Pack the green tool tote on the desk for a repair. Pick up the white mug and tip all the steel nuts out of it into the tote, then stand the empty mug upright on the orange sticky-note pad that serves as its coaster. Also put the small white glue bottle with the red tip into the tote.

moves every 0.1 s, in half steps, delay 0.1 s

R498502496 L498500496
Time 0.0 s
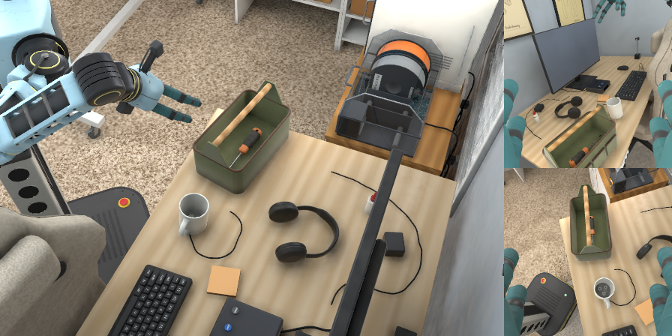C553 R454693440533573559579513440111t519434631i519566631m481566631r481434631e371693398 L453705586518507402403518483112t519566631i519434631m481434631r481566631e380739621

R498498496 L498496496
R498486496e498480501 L498484496e495482504
R498468496e498462501 L498466496e495464504
R498450496e498446501 L498450496e495450504
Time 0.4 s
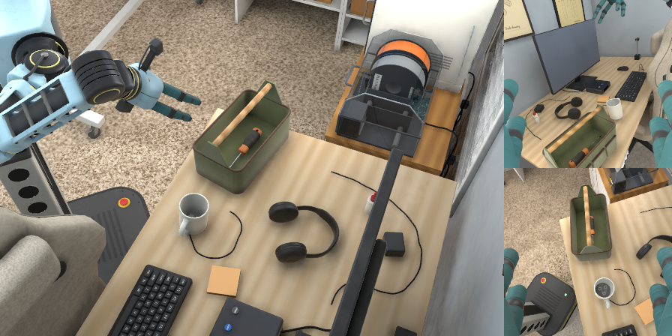C553 R454691440533573559579513440111t519434631i519566631m481566631r481434631e371693398 L453703586518507402403518483112t519566631i519434631m481434631r481566631e380739621

R498440494e503442501 L498438496e498442505
R500440494e504442500 L498440496e498442505
R500446496e501444502 L498444496e495444504
R500450496e498444501 L500448496e495448504
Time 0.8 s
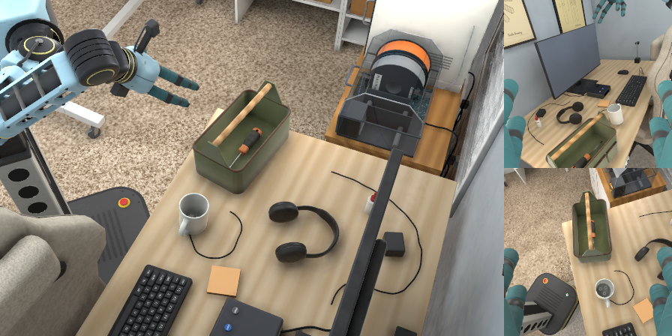C553 R453682440533573559579513440111t519434631i519566631m481566631r481434631e372683398 L453694586518507402403518483112t519566631i519434631m481434631r481566631e381729621

R498452496e498446501 L498450496e495450504
R498454496e496448502 L498454496e493452505
R498466496e492452501 L498464496e491458504
Le491474504
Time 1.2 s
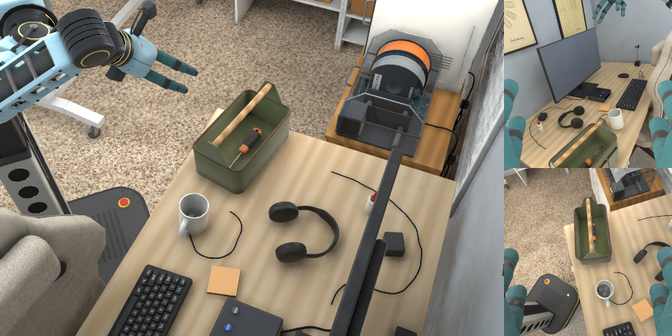C553 R454672440533573559579513440111t519434631i519566631m481566631r481434631e372674398 L453684586518507402403518483112t519566631i519434631m481434631r481566631e381720621

hold
hold
hold
hold
R502506495502502504500
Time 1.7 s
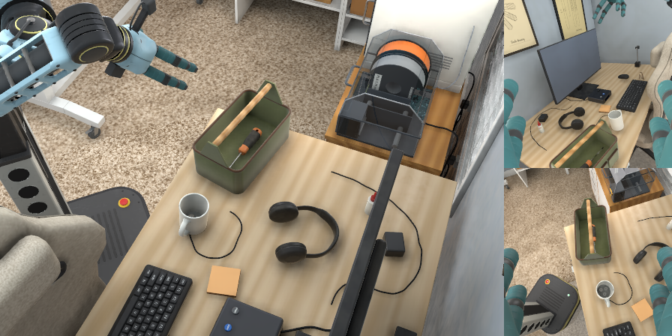C553 R454671440533573559579513440111t519434631i519566631m481566631r481434631e371671398 L453682586518507402403518483112t519566631i519434631m481434631r481566631e380717621

R507520495502506510500e510500498
R514542497501514523500e524504495
R523564499500522537500e531508492
R529588501498530548500e546514490
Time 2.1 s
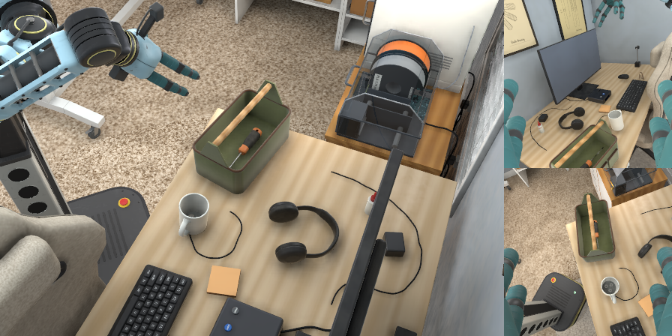C553 R455675440530576558574521436111t519434631i519566631m481566631r481434631e372671397 L453682586518507402403518483112t519566631i519434631m481434631r481566631e380717621

R532610504496538558500e559516491
R531628511489546567500e568520492
R527644517481554575500e585524495
R520658522471560577500e591528499
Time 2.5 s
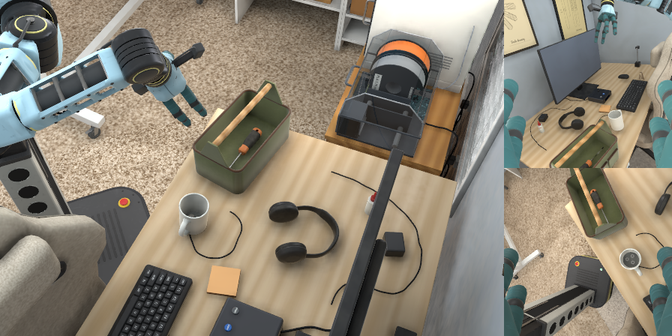C553 R460695442512585551544541420111t519434631i519566631m481566631r481434631e382674396 L453682586518507402403518483112t519566631i519434631m481434631r481566631e380717621

R511668528460566575500e600532506
R500672530446568570500e606534515
R489670531432570560500e611538522
R480666530422570547500e613538533
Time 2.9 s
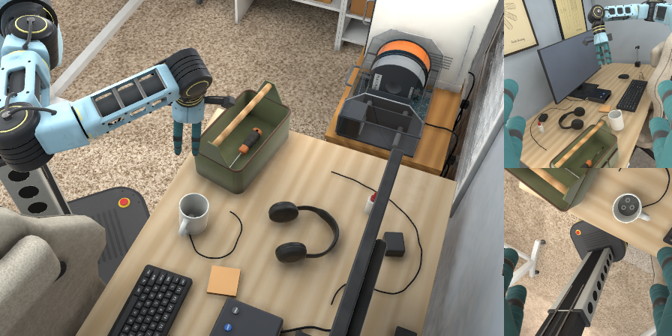C553 R462725447485595528491527404111t519434631i519566631m481566631r481434631e399679396 L453682586518507402403518483112t519566631i519434631m481434631r481566631e380717621

R474656526413568529500
R471644523409564511500
R468628517409556494500e602540560 Le495498504
R471614514412550476500e596536566
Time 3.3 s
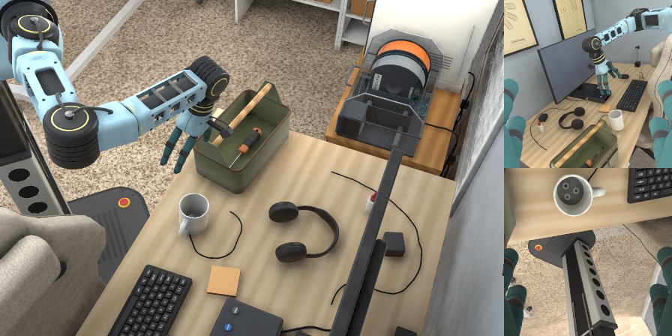C553 R457752451470595487452473417111t519434631i519566631m481566631r481434631e417686402 L453682586518507402403518483112t519566631i519434631m481434631r481566631e380717621

R478596509419542460500e590526571
R484580509429534447500e581528575
R489566509441526440500e572524574
R493554509454518437500e564522576
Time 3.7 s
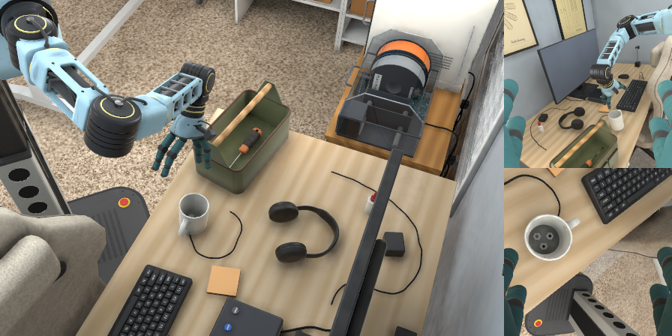C553 R454768452482584449425455451111t519434631i519566631m481566631r481434631e432692413 L453682586518507402403518483112t519566631i519434631m481434631r481566631e380717621

R497542508465512436500e552520569
R501532508476508441500e544518564
R501524508483504449500e536516556
R501520508491502458500e528514547
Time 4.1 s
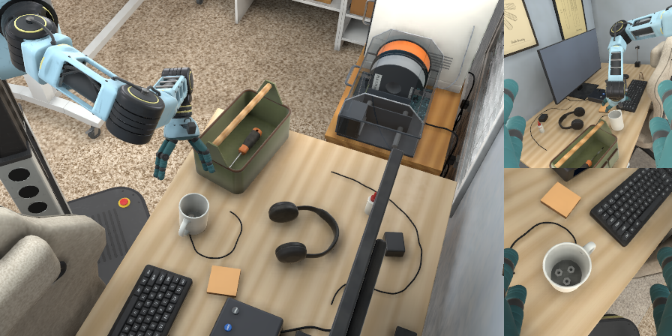C553 R454775454507573432409477466111t519434631i519566631m481566631r481434631e441695423 L453682586518507402403518483112t519566631i519434631m481434631r481566631e380717621

R500514506496500469500e522508538
hold
R499504498499500492500
hold
